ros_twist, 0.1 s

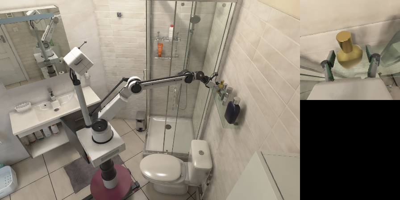R 949 -489 1457, 66 -59 -46, -67 -74 0, 95. Base. Camera -281 -1105 2299, 48 63 -62, 80 -60 1

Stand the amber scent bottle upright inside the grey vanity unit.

twist: {linear: {x: 0.000, y: 0.000, z: 0.000}, angular: {x: 0.00, y: 0.00, z: 0.00}}
gripper: {position: 0.055}
cmd_vel: {linear: {x: 0.000, y: 0.000}, angular: {z: 0.00}}
